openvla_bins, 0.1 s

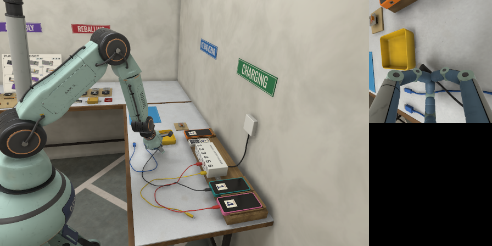R -131 129 1202, 18 49 85, -34 84 -42, 1, tips 0 -7 132, 8 4 133, -9 4 133. Base. Camera 708, 5 -88 -46

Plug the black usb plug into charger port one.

128 123 125 128 128 128 1 128 128 128 128 128 128 128 128 128 128 128 128
